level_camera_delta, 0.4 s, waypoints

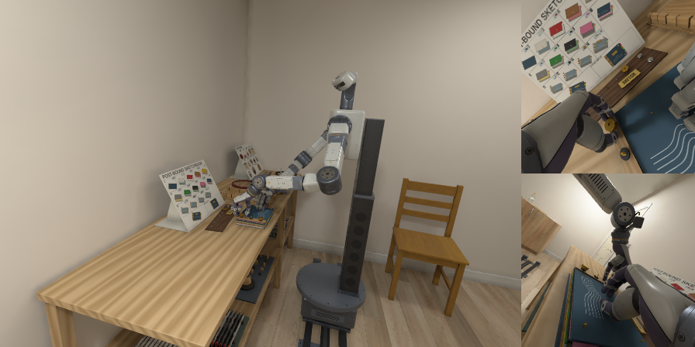R 26 541 1331, -32 75 -58, -36 -67 -65, 7, tips 16 39 122, 24 61 125, 7 61 125, -10 40 66, -21 39 59. L -69 536 1232, 1 100 0, 94 -1 -35, 26, tips 15 -26 124, 24 -67 125, 7 -67 125, -10 -41 65, -22 -40 59. Base. Camera 590, 1 25 97, 100 -5 0

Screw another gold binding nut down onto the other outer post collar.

R499514502502501500533t498467504i500500500m500500500r500500500l500500500 L497501498500445501491t500495500i500504500m500504500r500501500l501500501 B500500500
